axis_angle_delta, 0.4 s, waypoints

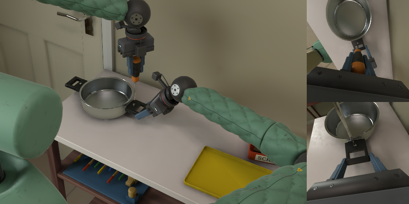R 754 108 47, -2 69 -73, 100 3 0, 66. L 753 148 209, 0 0 -100, 86 -51 0, 28. Base. Camera -202 -455 972, 68 38 -62, 51 -86 4

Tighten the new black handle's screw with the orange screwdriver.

right position: -0.1 0.0 0.0; rotation: -0.05 -0.90 -0.43 0.3; gripper: 5.6
left position: 0.3 0.2 0.0; rotation: 0.00 0.00 1.00 47.8; gripper: 0.0
base: 0.0 0.0 0.0
